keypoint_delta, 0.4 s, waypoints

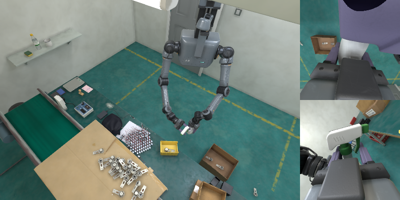R 341 1358 755, 63 1 -78, -55 71 -44, 53. L 408 1438 819, -12 99 -10, -64 0 77, 60. Base. Camera 1502, 0 77 64, 100 0 0

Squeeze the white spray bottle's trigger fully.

R499500498495507497504493505 L501497500505500493492500507 B500500500
